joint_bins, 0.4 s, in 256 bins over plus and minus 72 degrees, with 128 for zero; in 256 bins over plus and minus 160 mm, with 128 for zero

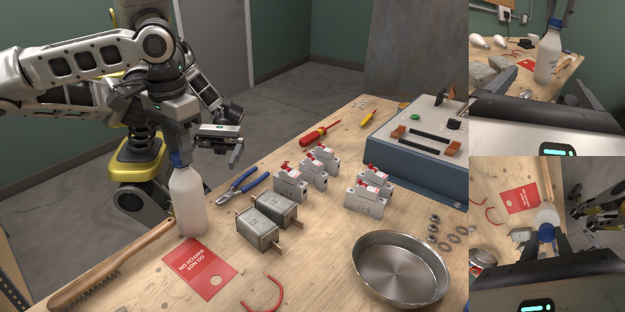R joints 51 134 -29 128 -52 96 144, 188 -412 192, 0 -3 -100, -73 68 -2, 32. L joints 34 -9 -67 102 -113 42 -29, 216 -298 96, -24 -97 -9, -97 24 0, 110. Torso joints 367. Camera 336 -908 516, -8 83 -56, 100 3 -9

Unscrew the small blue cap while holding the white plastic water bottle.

128 128 128 128 128 128 128 56 150 135 111 128 134 106 144 255 128
